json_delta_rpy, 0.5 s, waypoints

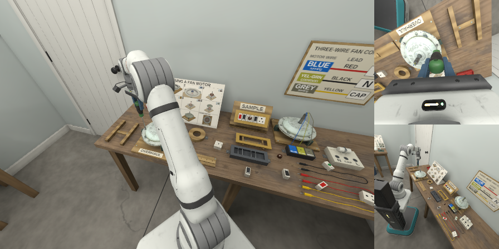R 691 -59 228, 0 0 -100, 94 34 0, 31. Base. Head -35 43. Camera -8 102 706, 60 -42 -68, -57 -82 0

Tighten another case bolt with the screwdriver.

{"arm": {"position": {"x": 0.5, "y": 2.0, "z": -8.5}, "rotation": {"roll": 0.1, "pitch": -0.1, "yaw": -0.9}, "grip": 0.20}, "base": {"forward": -0.3, "left": 0.0, "turn_left": 0.0}}
